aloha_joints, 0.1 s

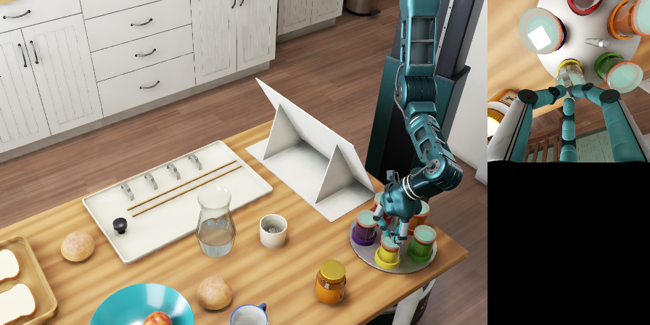R joints -43 22 66 -37 -105 -69, 410 221 116, 0 0 -100, -29 96 0, 12, tips 0 -13 152, 13 7 151, -13 8 151. Torso joints 807. Base. Camera 1369 557 1155, -57 -50 -65, -66 75 0
[-0.750, 0.387, 1.160, -0.641, -1.835, -1.198, 0.08, 0.000, -0.013, 0.152, 0.013, 0.007, 0.151, -0.013, 0.008, 0.151, 0.807, 0.000, 0.000, 0.000]

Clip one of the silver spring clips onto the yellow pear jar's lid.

[-0.750, 0.387, 1.162, -0.641, -1.837, -1.200, 0.14, 0.000, -0.020, 0.153, 0.018, 0.010, 0.152, -0.018, 0.011, 0.152, 0.807, 0.000, 0.000, 0.000]
